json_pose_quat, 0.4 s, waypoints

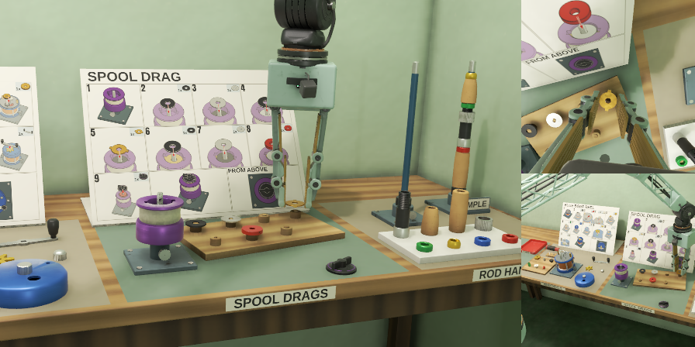R 664 -724 840, 0 0 -100, -39 -92 0, 35. Camera -459 -206 1170, 90 -36 -23, -36 -93 4
{"arm": {"position": [0.664, -0.724, 0.840], "rotation": [0.001, 0.980, -0.199, 0.001], "gripper": 0.035}}

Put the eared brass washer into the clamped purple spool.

{"arm": {"position": [0.643, -0.676, 0.895], "rotation": [0.000, 0.944, -0.329, -0.003], "gripper": 0.027}}
